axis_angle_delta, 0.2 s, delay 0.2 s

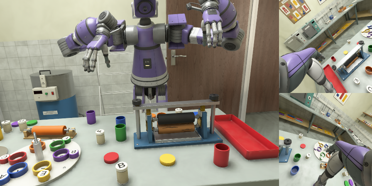R 485 -167 1087, 0 0 -100, 94 -34 0, 96, tips 15 -12 123, 21 106 124, 4 106 125, -13 107 122. L 457 283 1161, 0 0 -100, -100 0 0, 96, tips 15 12 123, 21 -106 124, 4 -106 125, -12 -107 122. Base. Camera 1258 104 1190, -95 -13 -28, -12 99 -5

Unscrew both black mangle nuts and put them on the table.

right position: 0.0 0.0 0.0; rotation: 0.88 -0.09 0.47 0.1; thumb: 0.0 0.0 0.0; index: 0.0 0.0 0.0; middle: 0.0 0.0 0.0; ring: 0.0 0.0 0.0
left position: 0.0 0.0 0.0
base: 0.8 0.7 1.4
